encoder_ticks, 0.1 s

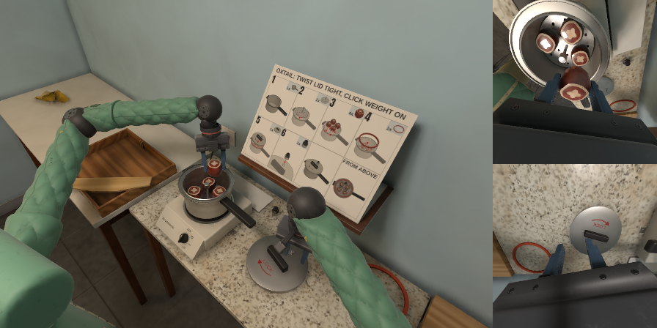R joints 103 60 -79 123 -73 104 -124, 601 -263 996, 0 0 -100, -18 98 0, 40. L joints 106 45 -86 106 121 -94 -64, 687 133 1030, -19 -23 -95, 78 -63 0, 53. Torso joints 452. Camera 173 -434 1716, 58 48 -66, 64 -76 1
3214,2725,1149,3452,1218,3234,639,40,3260,2559,1074,3250,3428,975,1317,53,452

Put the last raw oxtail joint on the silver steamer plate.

3215,2725,1149,3451,1218,3234,639,40,3250,2570,1085,3313,3446,970,1269,47,452
